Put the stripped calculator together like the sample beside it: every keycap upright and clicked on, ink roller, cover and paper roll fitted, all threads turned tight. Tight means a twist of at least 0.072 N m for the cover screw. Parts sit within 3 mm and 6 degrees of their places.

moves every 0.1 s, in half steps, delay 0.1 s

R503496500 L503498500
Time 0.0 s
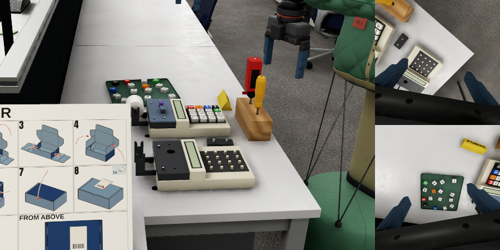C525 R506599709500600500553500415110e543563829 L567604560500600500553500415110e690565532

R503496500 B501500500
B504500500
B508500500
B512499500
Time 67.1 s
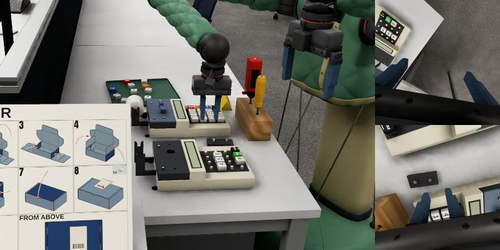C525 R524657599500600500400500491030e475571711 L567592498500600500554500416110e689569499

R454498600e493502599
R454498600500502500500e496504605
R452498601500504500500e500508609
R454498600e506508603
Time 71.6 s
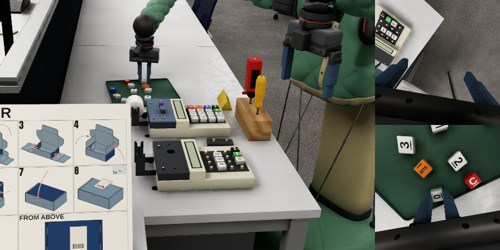C525 R468674716500600500400500504021e512588830 L566592498500600500554500416110e689569499

R515422476500472500500
R530422451501456499500
R544446429501448499500e451470447
R554472413500446500500e441468434
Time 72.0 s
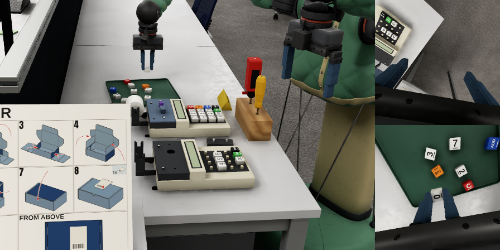C525 R472659709500600500402500481021e511586829 L567592498500600500554500416110e689569499

R556488404500446500500e434470422
R558496406499446499500e433476411
R558498406499446499500e435480403
R559496404500448500500e435480398
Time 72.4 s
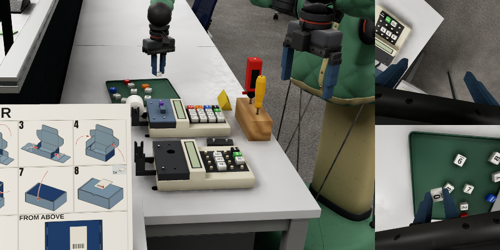C525 R484657689500600500418500443021e499580814 L566592498500600500554500416110e689569499

R558498406500448500500e439482394
R556496407499448499500e444482391
R558498406499446499500e449482386
R556496401497446500500
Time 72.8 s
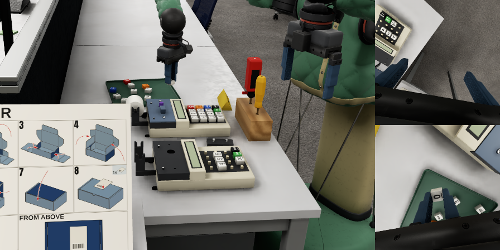C525 R496657668500600501446501416021e486575794 L566592498500600500554500416110e689569499

R552498406499448501500
R552496403500446500500e461492373
R551498402499446499500e470488368
R551498402499446499500
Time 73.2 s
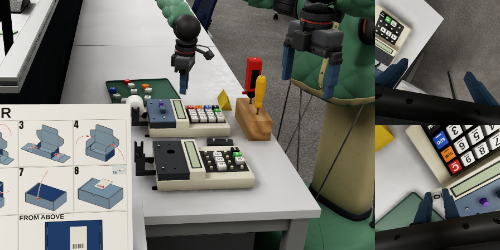C525 R507657646500600501483501401021e477572768 L567592497500600500554500416110e689569499

R549500400499446499500
R545498402499446499500
R545496399497446500500e495504370
R545498402499448501500e499502377
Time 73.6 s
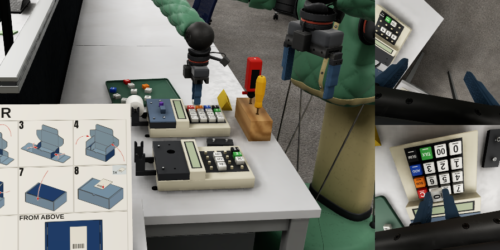C525 R517657625501600501524501403021e473571742 L567592497500600500554500416110e689569499

R545496399499446501500e506504373
R541498397500446500500e512506375
R539496396499446499500
R537498399497446500500
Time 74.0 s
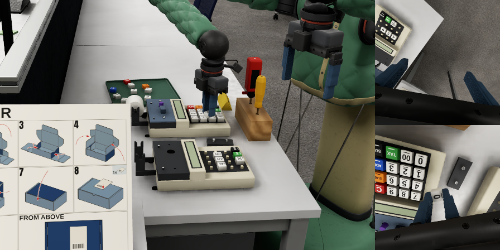C525 R526657602500600501559501420021e474570715 L567592497500600500554500416110e689569499

R536496396497446500500
R537496399499448501500
R538498398500446500500e535516389
R536496396500446500500e539514393
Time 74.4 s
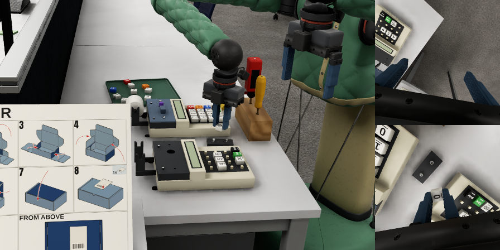C525 R534657579500600501586500449021e479573693 L567592498500600500554500416110e689569499

R535496398497446500500e544522395
R535498398497448500500e545528402
R534502399497448500500e552528397
R532506406499450501500
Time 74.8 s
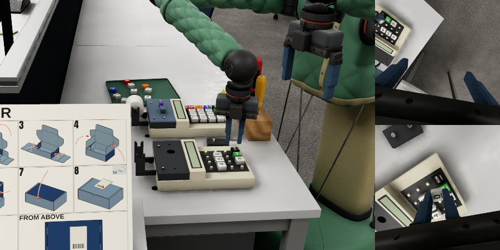C525 R541657557500600501599500487021e488575671 L567592498500600500554500416110e689569499

R526512430499460501500
R515520462497474500500
R504514484497486500500
R500504497
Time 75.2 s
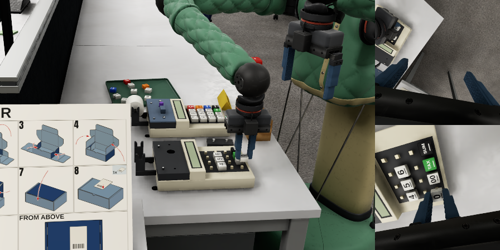C525 R546661543500600500599500513021e496579658 L567592497500600500554500416110e689569499

hold
hold
hold
R500496503
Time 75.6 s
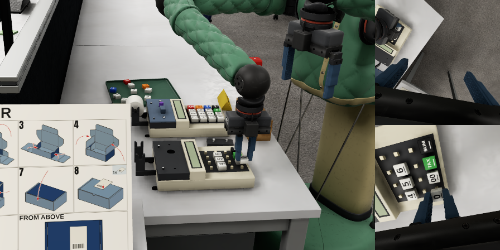C525 R546662543500600500599500514021e496580657 L567592498500600500554500416110e689569499

R499496504
R499494507
hold
hold
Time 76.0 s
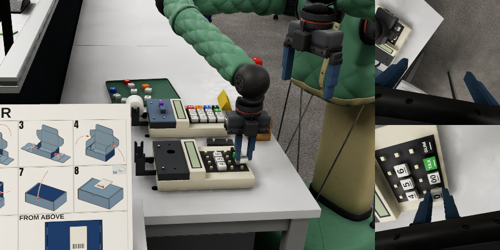C525 R545661544500600500599500514021e496580657 L567592498500600500554500416110e689569499

hold
R500506503
R499516504
R499518504
R500516503
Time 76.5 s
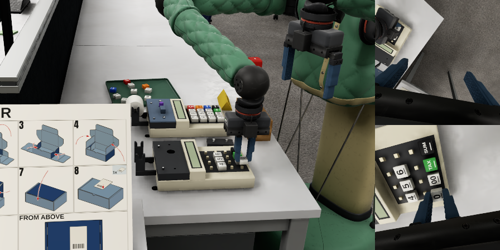C525 R545663544500600500599500514021e495581657 L567592498500600500554500416110e689569499

R501518504
R501520504
hold
R500510506
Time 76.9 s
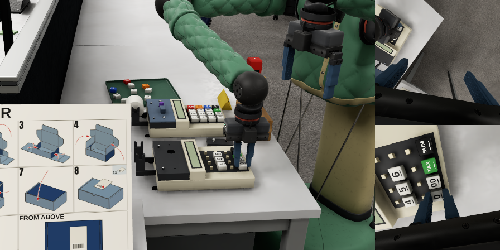C525 R545667544500600499599500514021e495583657 L567592498500600500554500416110e689569499

hold
hold
R500504506
R500498506503500500510
R500496506503500500509
